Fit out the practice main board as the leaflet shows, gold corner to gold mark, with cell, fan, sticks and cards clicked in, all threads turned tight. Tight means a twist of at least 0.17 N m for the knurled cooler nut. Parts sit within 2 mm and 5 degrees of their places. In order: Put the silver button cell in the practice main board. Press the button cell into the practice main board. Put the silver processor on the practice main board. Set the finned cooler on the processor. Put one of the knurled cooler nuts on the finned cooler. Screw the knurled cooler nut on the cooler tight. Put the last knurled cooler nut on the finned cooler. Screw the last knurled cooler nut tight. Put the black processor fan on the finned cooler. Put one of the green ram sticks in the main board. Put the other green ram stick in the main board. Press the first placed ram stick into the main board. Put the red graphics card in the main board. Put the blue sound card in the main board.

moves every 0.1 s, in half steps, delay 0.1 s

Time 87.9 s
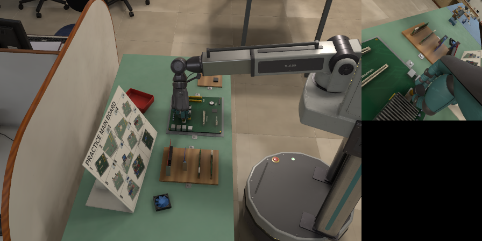C545 R500788544501599513495513401017t515530622i524561623m507562623r492528567l483531558e519732563

R499500503501620502500
R497500504501622502500
R498500505501620502500
R500500504501618502500
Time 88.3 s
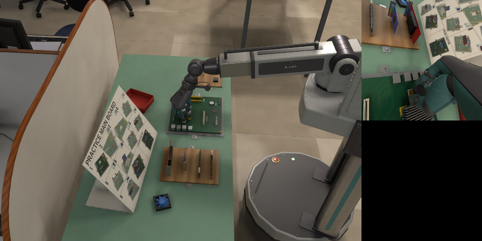C545 R499788544510599507420513441016t514530622i524561623m507563623r492528565l483531557e537731560

R500500504503620501500
R500500504503622501500
R500500504503620501500
R503500505503620501500t505525489i498488496m498484493r500501498
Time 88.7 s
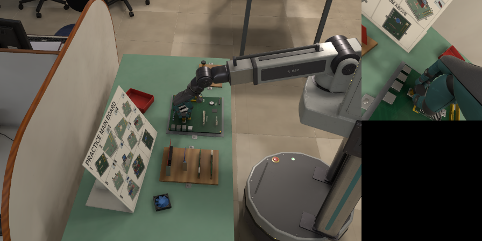C545 R499787544512599496404512524016t514530621i524561623m507563623r492528565l483531557e545731547

R503500505503620501500
R503500505504620498500
R503500505502622499500
R502500504502620499500
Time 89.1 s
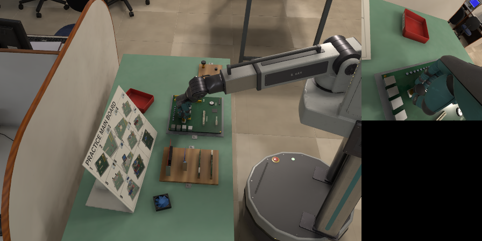C545 R499788544504599488458512590016t517531621i524562622m505562623r492529565l483531557e539731533

R502500504501620497500t501525490m501487494r500500498
R502498504501618497500
R503498501499620498500
R503500501499620498500
